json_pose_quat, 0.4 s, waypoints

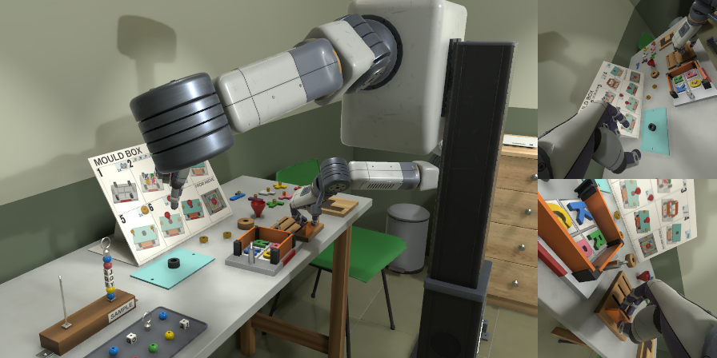R 319 -193 52, 1 -50 -87, 100 2 0, 16, tips 15 31 125, 24 63 126, 6 62 126, -10 40 66, -21 39 59. L 444 225 232, 20 -1 -98, -51 85 -11, 27, tips 16 -18 124, 15 -76 126, 6 -43 74, -9 -40 66, -21 -39 60. Base. Camera -198 970 574, 46 -83 -30, -87 -49 1
{"right": {"position": [0.319, -0.193, 0.052], "rotation": [0.185, 0.675, 0.691, -0.180], "gripper": 0.016, "thumb": [0.015, 0.031, 0.125], "index": [0.024, 0.063, 0.126], "middle": [0.006, 0.062, 0.126], "ring": [-0.010, 0.040, 0.066], "little": [-0.021, 0.039, 0.059]}, "left": {"position": [0.444, 0.225, 0.232], "rotation": [0.094, -0.271, 0.958, -0.029], "gripper": 0.027, "thumb": [0.016, -0.018, 0.124], "index": [0.015, -0.076, 0.126], "middle": [0.006, -0.043, 0.074], "ring": [-0.009, -0.040, 0.066], "little": [-0.021, -0.039, 0.060]}, "base": [0.000, 0.000, 0.000]}

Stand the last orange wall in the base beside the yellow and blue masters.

{"right": {"position": [0.319, -0.194, 0.040], "rotation": [0.184, 0.675, 0.692, -0.180], "index": [0.024, 0.062, 0.126], "ring": [-0.010, 0.040, 0.065]}, "left": {"position": [0.444, 0.224, 0.232], "index": [0.015, -0.076, 0.125], "ring": [-0.009, -0.039, 0.065], "little": [-0.021, -0.039, 0.059]}}
